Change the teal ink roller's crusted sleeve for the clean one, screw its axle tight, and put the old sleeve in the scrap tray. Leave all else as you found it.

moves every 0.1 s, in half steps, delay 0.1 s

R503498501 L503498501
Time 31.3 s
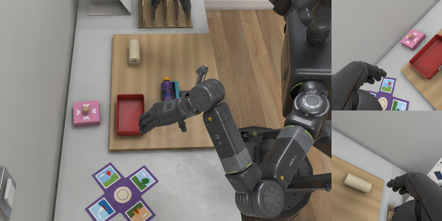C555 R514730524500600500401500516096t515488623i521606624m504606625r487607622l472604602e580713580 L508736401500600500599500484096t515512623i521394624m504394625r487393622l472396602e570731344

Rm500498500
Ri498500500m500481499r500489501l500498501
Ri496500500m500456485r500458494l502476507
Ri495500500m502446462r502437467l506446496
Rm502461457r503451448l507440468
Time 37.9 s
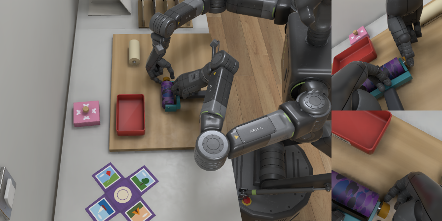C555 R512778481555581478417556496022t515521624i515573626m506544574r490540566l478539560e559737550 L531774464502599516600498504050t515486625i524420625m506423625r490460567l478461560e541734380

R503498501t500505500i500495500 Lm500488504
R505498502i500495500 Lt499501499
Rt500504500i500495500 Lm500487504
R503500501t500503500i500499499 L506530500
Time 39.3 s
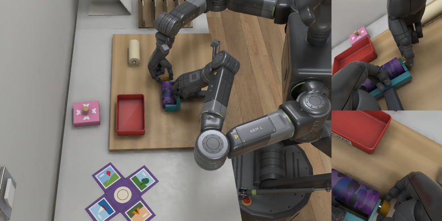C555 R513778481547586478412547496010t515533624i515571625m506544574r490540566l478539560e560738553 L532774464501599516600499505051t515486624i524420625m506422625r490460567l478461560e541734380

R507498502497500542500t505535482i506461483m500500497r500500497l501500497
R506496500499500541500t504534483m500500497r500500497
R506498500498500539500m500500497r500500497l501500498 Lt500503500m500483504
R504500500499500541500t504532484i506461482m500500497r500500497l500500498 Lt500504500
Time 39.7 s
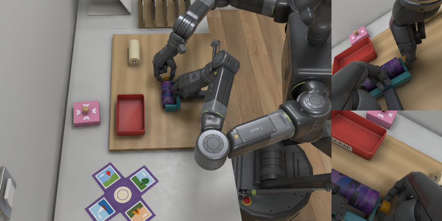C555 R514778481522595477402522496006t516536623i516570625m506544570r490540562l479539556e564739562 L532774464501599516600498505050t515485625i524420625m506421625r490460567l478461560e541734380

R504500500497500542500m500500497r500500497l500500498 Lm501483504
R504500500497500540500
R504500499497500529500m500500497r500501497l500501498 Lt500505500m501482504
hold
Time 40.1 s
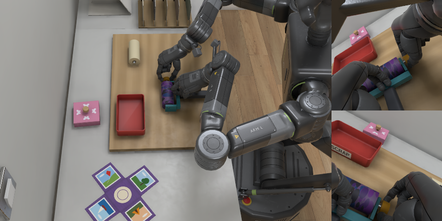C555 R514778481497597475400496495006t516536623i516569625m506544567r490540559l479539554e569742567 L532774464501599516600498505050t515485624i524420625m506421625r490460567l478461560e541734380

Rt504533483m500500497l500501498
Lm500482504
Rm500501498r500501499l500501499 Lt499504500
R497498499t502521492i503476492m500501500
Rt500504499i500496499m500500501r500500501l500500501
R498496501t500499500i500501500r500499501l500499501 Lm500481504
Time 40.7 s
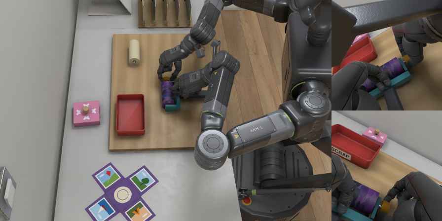C555 R514778481494597475400492495007t516535623i515570625m506545563r490541557l478541551e570743568 L532774464501599516600499505052t515487624i524420625m506421625r490460567l478461560e541734380

Rt501499500i501501500
R494504502502500495500t501499500i501502500
R489516504502500482500t500498500i500502500 Lt500503501
R493524505502500473500t500497499i500503500
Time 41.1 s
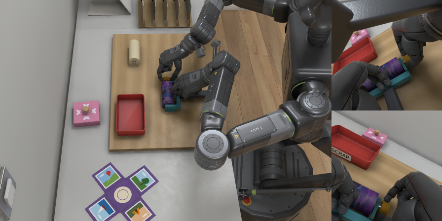C555 R514777481494597475400493495010t516533624i515572625m506544564r491540558l478540552e569743568 L532774464501599516600499505052t515487624i524420625m506421625r490460567l478461560e541734380

R515522505501500480500i500501500
R533510502i500498500
R530488501499500498500t500494501i500497500m500499505r500500502l500500502 Lm501481503
R518470502i500493499
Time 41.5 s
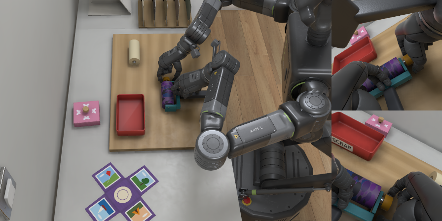C555 R516781482506597476400505495015t516530623i515577626m506544564r491540558l478540552e569742568 L532774464501599516600498504052t515487625i524420625m506421625r490460567l478461560e541734380

R518456502i501486499
R506452500i502483498r500500502l501500501
R475464497i502478498l501500501 Lt501500499i500501500m500492503r500500499l501500499
R439488494i502478497r500500502 Lt501494499i500504500m499500501r500500498l501500498
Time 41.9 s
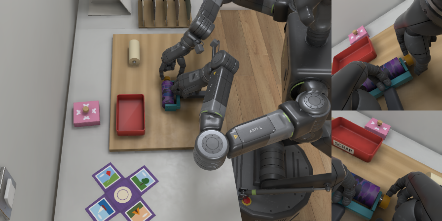C555 R518774482506597476400505496023t515525624i514582626m506543569r491540560l478540554e569739569 L532774464502599516600497504053t514488625i524420625m507421624r490460567l478461560e541734380

R421508495i501489498l500499501 Lt501491499i500505500m499503501r500500497l501500497
R435520498t500499500i500503501m500500502r500500502l500499502 Lt501492500i500503500r500500497
R470530499i499508502l500499503 Lt501494500i500499500m500501501r500500497l501500497
R498540501i499508502m500500502r500500502l500500502 Lr500500497
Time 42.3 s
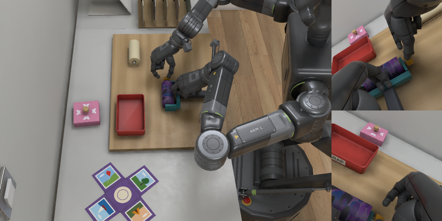C555 R506774482506597475400505495022t515517625i516565624m506543570r491540563l478539557e566739564 L532774464503599516600497504051t514488624i524424625m507421623r490460563l479461557e542734380

R515548500t499510500m500500502r500500502l500500502 Lt501496500i500498500m500500502r500499498l500499498
R529548503t499513500m500500502
R552530505t500518499 Lt500498500i500499500r500499500l500500501
R564504505t500515498 Li500499500m499500502r500500501
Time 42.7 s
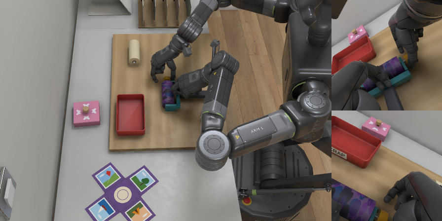C555 R510780482507597476400506495026t515516625i515571626m506543572r491540565l478539559e567742565 L532774464503599516600496504051t515487624i524422625m507421623r490460561l479460555e542735380

R551480503t500505499 Lt500497500i500499500r500500502l500500502
R528466500t500497500 Ll500500502
R519454499t500495501i500492499 Lr500500502
R508454499t500496500i501487498
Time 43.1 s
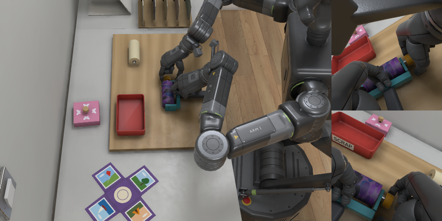C555 R518779482506597476400505496020t515528624i514582626m506543573r491540565l478539559e569742568 L531774464503599516600496504053t514490624i524422625m507423622r490460563l479460557e541734380

R473464498i502481498 Lt501494501
R438486497t500499500i502481497 Lr500500499
R421506495i501493499 Lt501495500l500500499
R436520497t500499501i499503501m500500501r499500501
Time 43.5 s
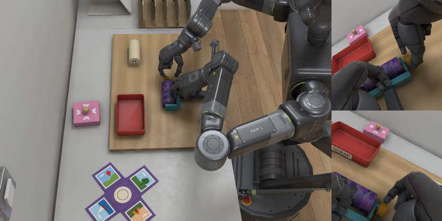C555 R514773482506597476400505495016t515524624i516567624m506543573r491540565l478539559e568738567 L532774464503599516600496504052t514488624i524421625m507421623r490460564l479460558e542734380

R471532498i499505501 Lt501495500i500501500m500500502
R500542500 Lr500499499
R515550500t501511499i500502501
R529550503t501514499 Lt501497500i500499500m499500502
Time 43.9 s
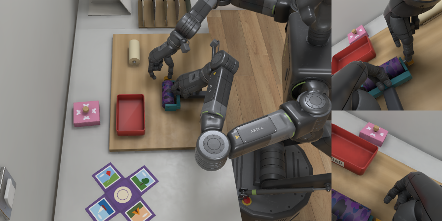C555 R507775481507597475400505495029t515512625i515570625m506543574r490540566l478539559e566739564 L532774464503599516600496504052t514487624i524422625m507421623r490459563l478460557e542735380

R549528504t501519498i500501500 Lt501498500
R564502505t501516498 Lr500501501
R551482503t500506499
R526466500t500497500
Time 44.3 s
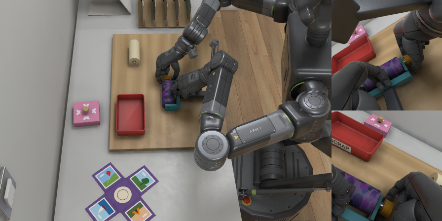C555 R515781482506597476400505495015t516527624i515571625m506543574r490540566l478539559e569743567 L531774464503599516600496504052t514489624i524422625m507422622r490459562l478460557e542734380

R519454499t499494501i500493500 Ll501500501
R508452499i501487499 L506526498
R473466498i502482499
R438486497i502481498 Lt501495500
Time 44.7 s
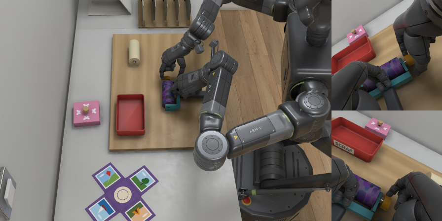C555 R518774482506597476400505496022t515523624i514578626m506543574r490540566l478539559e568738568 L531774464503599516600496504053t514489624i524422625m507422622r491460563l479460557e542734380

R421506497i501492498
R438520497i499502500 Ll500500499
R471532498i499506501
R500542500
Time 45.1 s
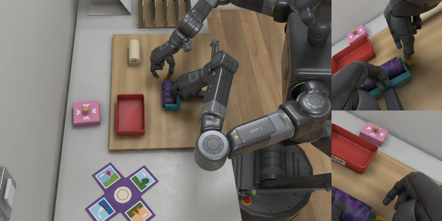C555 R507774482506597476400505495021t515518625i516566624m506543574r490540566l478539559e566738564 L532774464503599516600496504053t514489624i524421625m507422622r491460563l479460557e542734380

R513548501t501511499
R529550503t500514499
R551530503t500519499
R564502505t500517498
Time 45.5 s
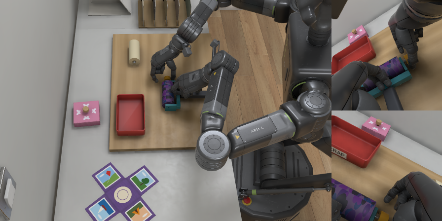C555 R510780482507597476400506495027t515514625i515570625m506543574r490540566l478539559e567742565 L532774464503599516600496504052t514488624i524421625m507421623r491460563l479460557e542735380

R550480502t500507499 Lt501495501r499499499
R528466500t500497500
R519456499t500494501
R508454499i501488499 Li500500501
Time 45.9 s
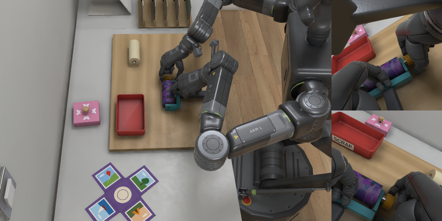C555 R518779482506597476400505496019t515528624i514581626m506543574r490540566l478539559e569742568 L531774464504599516600496504053t514489624i524422625m507422622r490459562l479460557e542734380

R473464498t500497500i502482498 Lt502493500m500499502
R440484496i502482498 Lr500500499l500500499
R423506496t500499500i501493499
R436520497i499502500 Lt501496500i500500499m499499502
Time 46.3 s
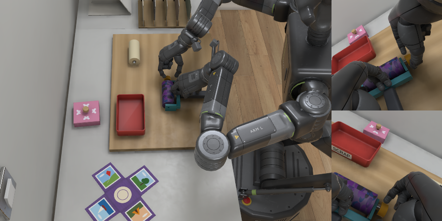C555 R514773482506597476400505495017t515523624i516567625m506543574r490540566l478539559e567738567 L532774464503599516600496504052t514488624i524421626m507422623r490459562l479460556e542734380

R470532499i499505501
R498540501 Lt501497500r500500501l501500501
R515550500t500511500
R520548503t500515499
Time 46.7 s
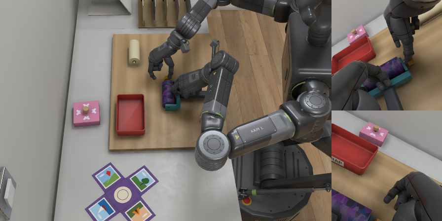C555 R507775481507597475400505495030t515512625i515570625m506543574r490540566l478539559e566739564 L532774464503599516600496504052t514488624i524421625m507421623r490459562l479460556e542735380

R523524504t500519499 Lt501497500r500500501l500500501
R525500503t500518498
R518494502t500514498 Lt501494500i500501500m500500502
Rt500510498 Lr500500499l500500499
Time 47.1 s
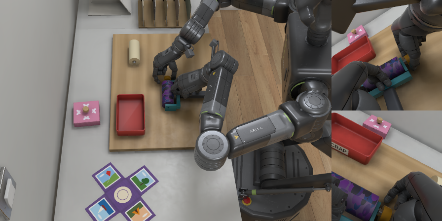C555 R512781482506597476400505495019t515523625i515570625m506543574r490540566l478539559e568742566 L532774464503599516600496504053t514489624i524421625m507422623r490459563l479460557e542735380

Rt500506499 Lr500500498
Rt500504499 Ll500500498
R501496502 Lt501495500i500499500m499499502
R519498503500502500500t500503499 Ll501500500
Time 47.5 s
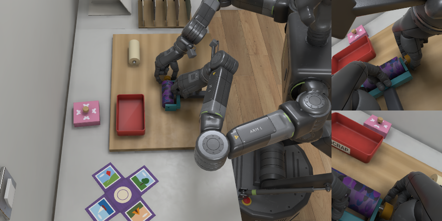C555 R513781482506597476400505495015t515527624i515570625m506543574r490540566l478539559e568742566 L532774464503599516600496504052t514489624i524422625m507422623r490459561l478460556e542734380

R542502507500504500500t500502499 Lt501496500r500500501l501500501
R545492504500504500500t500499500
R529478503t500495501 Lt501495501
R519460499t500494501
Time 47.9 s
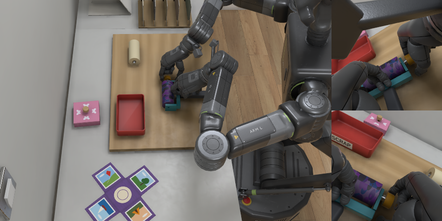C555 R518781483505597476400505498018t515528623i514580626m506543574r490540566l478539559e570743569 L532774464504599516600496504053t514490624i524422625m507423622r490460562l479460556e542734380

R519452499i501487499 Lt502493501i500500501
R495458498i501483498 Lt502491500m499499503r500499499l500500499
R456476498i502479498 Lt502489499i500502500m499500502r500499498l500499498
R426500497i502484497 Lr500500497
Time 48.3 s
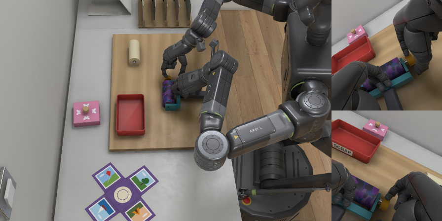C555 R518773483505597476400505498019t515523624i515572625m506543574r490540566l478539559e569739569 L532774464503599516600496504053t513489624i524421626m507423623r490459562l479460556e542734380

R424514498i500498500 Lt502492500i500501500m499500502r500500497l500499498
R454526497i499505501 Lt502494500i500499500r500499499
R487534499i499507501 Lt502495500i500498500m499499502l501500500
R509546501 Lr500500502l501501502
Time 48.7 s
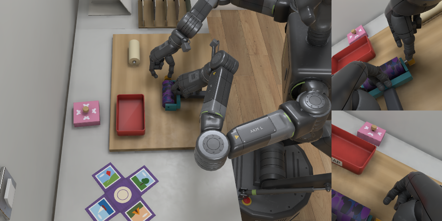C555 R507774482506597475400505497026t515515625i515568625m506543574r490540566l478539559e566738564 L532774464503599516600496504052t513489624i524423625m507422623r490458559l478459554e542734380

R520552501t501511499 Lt502496500r500501502
R539544502t500515499 Lt502498500i500499500m499500502r500501503l500501502
R563514501t500517499i500500501 Ll500501502
R562488503t500512499 Lm499498503r500500502
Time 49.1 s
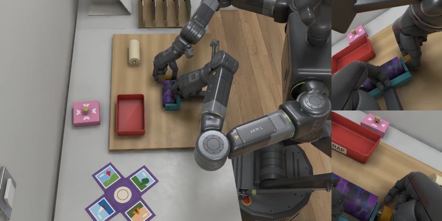C555 R512782482506597476400506497020t515522624i515571625m506543574r490540566l478539559e568742566 L532774464503599516600496504052t513490624i524423625m507423622r490459562l479460556e542735380

R539472500t500501500 Ll500500501
R519460499t500495500
R519452499i501489499 Lt502495501
R493458498i501484498 Lm499497503
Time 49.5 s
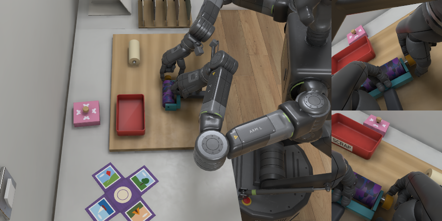C555 R519777483505597476400505498024t515525624i514584626m506543574r490540566l478539559e569741569 L531774464503599516600496503053t513491624i524423625m507424622r490459563l478461557e541734380

R456474498i502480497 Lt502494501
R426498497i502484497 Lt502493500m499498502
R424514498i500498500 Li500501500r500500499l501500499
R454526497i499504501 Lr500500498
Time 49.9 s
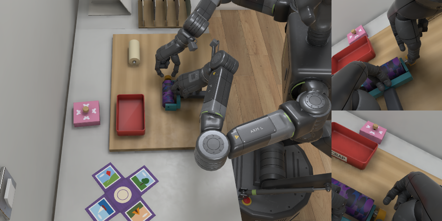C555 R511773483506597476400505497016t515523624i516565624m506543574r490540566l478539559e567738566 L532774464503599516600496504053t513489624i524421625m507422623r490459563l478461557e542734380

R487534499i499506502 Ll500499498
R509546501t500508500
R520550501t500511500i500502500 Lt502496500
R539542502t500515500 Li500499500l500500501
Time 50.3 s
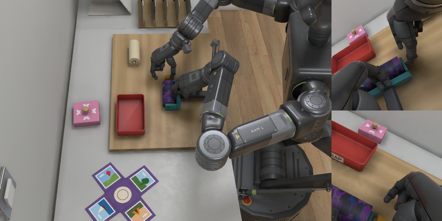C555 R509778482507597476400506497031t515511625i515571626m506543574r490540566l478539559e567740565 L532774464503599516600496504052t513488624i524422625m507421623r490459562l478460555e542735380

R561514502t500517499 Lt502497500m499500502r500500501
R562490503t500512498
R539472502t500500499 Lt502496501m499498503r500500502l501501501
R520460501t500495500i500496500
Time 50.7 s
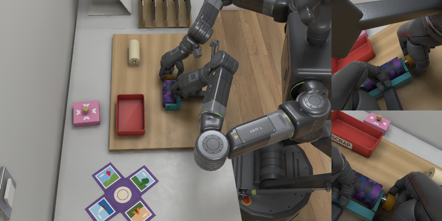C555 R519780483506597476400505498018t515529624i515581626m506543574r490540566l478539559e570742569 L532774464503599516600496503052t513490624i524423625m507423622r490459563l479460557e542735380

R518452502i501489499
R492458501500500494500i501484499 Lt502493500i500499500
R452474500500500485500i501480498 Lt502491500m499498502r500500499l500500499
R423498496500500478500i501484498 Lt502491500i500501500r499500497l500499498
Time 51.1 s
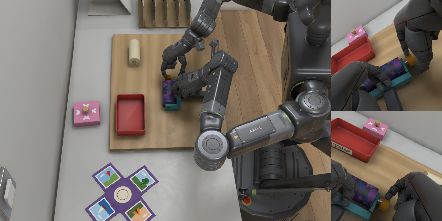C555 R518773483507597476400507498020t515523624i515573626m506543574r490540566l478539559e569739569 L532774464504599516600496504053t513490624i524422625m507423623r490459564l479461557e541734380

R419514496500500478500i500498500 Lt502493500
R452524498500500485500i500504501 Lt502494500i500499500m499499502
R490528502i499506501 Lt502495500
R526526505 Lr500500501l500500501
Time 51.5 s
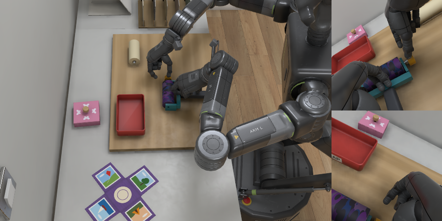C555 R507775483519595476402519497023t515518625i516568625m506543574r490540566l478539559e564737561 L532774464504599516600496504052t513489624i524422625m507422623r490459561l479460555e542734380

R545520506t500507500 Lt502496500
R540514503t499508500 Lr500500502
Rt499507500 Lt502495500
Rt499501500
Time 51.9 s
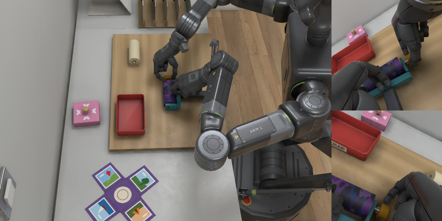C555 R513778484519595476402519498017t515525624i515571625m506543574r490540566l478539559e566739565 L532774464504599516600496504053t513490624i524422625m507423622r490459563l478460556e542735380

Rt500498500
Lr500500499
hold
hold
hold
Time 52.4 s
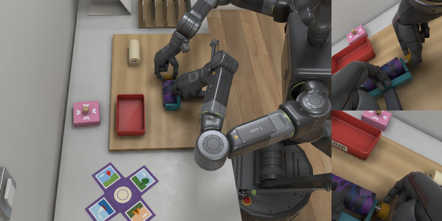C555 R514778483519595476402519498019t515523624i515571625m506543574r490540566l478539559e566739565 L532774464503599516600496504053t513490624i524422625m507423622r490459562l478460556e542735380

R499502498
hold
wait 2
R502498499500502500500t500502500i500498500
R504498500500504500500t500505500i500495500
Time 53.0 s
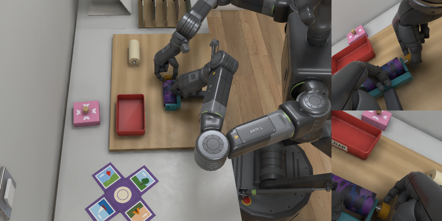C555 R514778483519595476402519498019t515523624i515571625m506543574r490540566l478539559e566739565 L532774464503599516600496504053t513490624i524422625m507423622r490459562l478460556e542735380

Rt500505500i500495500
Rt500505500i500494500
Rt500505500i500499500
hold
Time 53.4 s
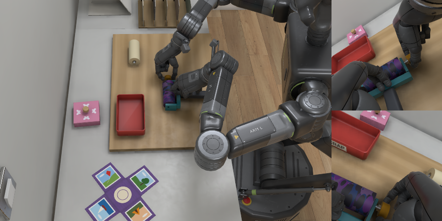C555 R514778483519595475402519500012t515528625i515567626m506543574r490540566l478539559e566739565 L532774464504599516600496504053t513490624i524422625m507423622r490459562l478460556e542735380

Rt500504499i501492498l501500500
R500498500501500502500t500510497i502484496m500501498r500501498l501500498
R503498501501500514500t501516494i503478493m500500497r500500497
R505498502500500528500t501518494m500500497l501500497
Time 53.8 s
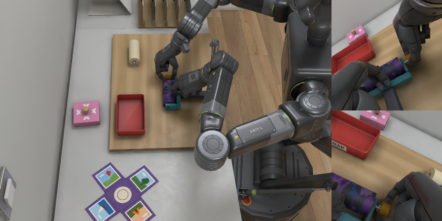C555 R514778483518595476402518500010t515529624i515566626m507544572r490540564l479539558e566739565 L532774464504599516600496504053t513490624i524422625m507423622r490459562l478460556e542735380

R509500507500500539500m500500497r500500497
R509498512500500537500m500500497r500500497l501501498
R505498528m500500497l500500498
R501498547500500504500t501518494m500500497r500501497l500500498
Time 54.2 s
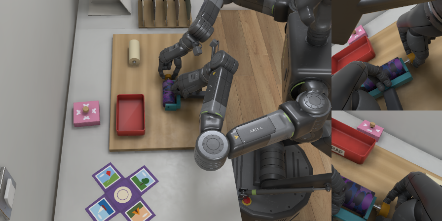C555 R514778485496597476400496499010t516530624i515565626m507544568r490540561l479540555e570741570 L532774464503599516600496503053t513490624i524422625m507423622r490459562l478460556e542735380

R498498576499500492500
R498498591499500487500m500500497r500501497l500501498
R496498594499500487500
R496500583499500487500
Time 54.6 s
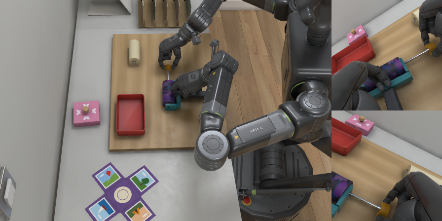C555 R514778499500597476400500500010t516530624i515565625m507544565r490541558l478540553e577740578 L532774464503599516600496504053t513490624i524422625m507423622r490459562l478460556e542735380

R497508564493500492500m500501498r500501499l500501499
R497516542487500494500
R500516522488500498500
Rm500501500r500501499l500501499
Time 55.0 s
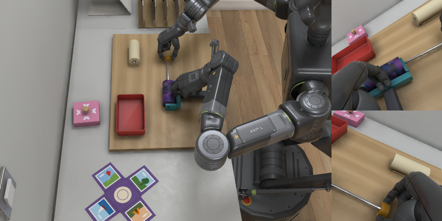C555 R514780510505595470400505500010t516530624i515565625m507545563r490542557l478541552e586740585 L532774464503599516600496504053t513490624i524422625m507423622r490459562l478460556e542735380

R500500500498500501500
hold
hold
R499498498t501509498i502490498 L505512496
R499496498t499500500i500499500 L503498497
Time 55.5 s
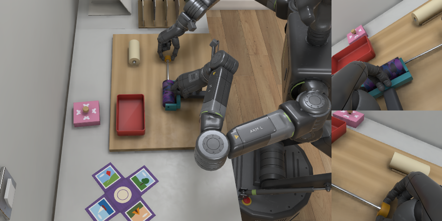C555 R514780511505595469400505499011t516530624i515565625m507545563r490543556l478542551e587741587 L532774464503599516600496504053t513490624i524422625m507423622r490459562l478460556e542735380

Rt500499500i500501500 L503478497
R501492497t500499500i500501500 L500458496t501501500i500499500m499497502r500500502l500500502e499472498
R503472497t500499500i500502500 L485444495504500494500
R501446497t500498500i500502500 L465446492506500487500r500500502
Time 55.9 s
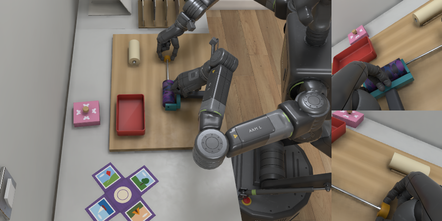C555 R514780511505595469400505499014t515527624i515567626m507545563r490543556l478542551e587741587 L532771464505599516600495504049t515485624i524421625m506421625r490459563l478460557e541732380

R484426502501498502500t500492500i500508500m500499504r500499504l500500502 L446468489507500480500r500500502l501500501
R457424506503498503500t500486500i500512500m500498507l501498505 L435486487508500477500
R423446513506498509500t500487500i500511500m500498507r500497504l501496505 L430498487509502475500
R401476516507496512500m499500506r500499505l500499503 L431500489510502477500l500501501
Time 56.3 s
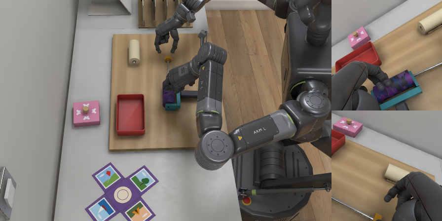C555 R511768511504595469400504499025t515520625i515576626m507544567r490542559l478541553e585736585 L523764463515597519599484504052t515487624i524420625m506420625r490459565l479460559e543730376

R390496520506496515500m499500504l500500503 L435500487508502477500
R394500521506496515500m500500503r500501503 L442504491507500480500
R410504518505498513500r500500502 L457510494505500485500
R430506513504498511500r500500502l500500501 L473518496504500490500
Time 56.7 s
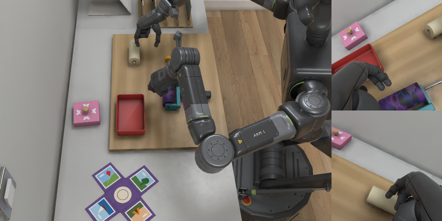C555 R491765515497596473400496496036t515512624i515582626m506543573r490541564l478540558e577735579 L511764461530592524595468501052t515487624i524420625m506420625r490460566l478461560e543732376

R460506507 L488516496
R484502504501500504500l501500501
hold
Rl501499501
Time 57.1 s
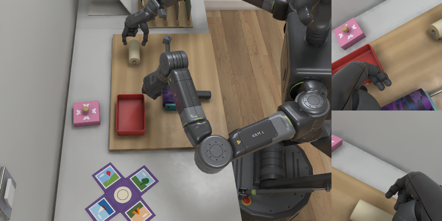C555 R481766517493597475400492495036t515512624i515582626m506543574r490541566l478540559e573735574 L507767460535590526593464500052t515487624i524420625m506420625r490460566l478461560e543734376

R502500499
hold
R502504499t500502500i500498500 L503502501499500498500t500499500
R502526499t500505500i501497500 L511516506500500489500t500495500i500502500m500502500l501500499
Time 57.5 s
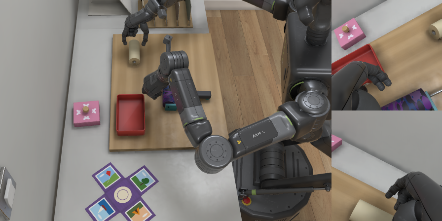C555 R481766517493597475400491495036t515512624i515582626m506543574r490541566l479539560e573735574 L507767460535590526593464500052t515487624i524420625m506420625r490460566l478461560e543734376

R501550502t500502500i500499500 L520534513501500480500t500499500i500500501m500501500l501500500e494512513
R501558502 L524544516501500480500
R501546502 L523542515499500487500
R502524499 L520532512500500494500
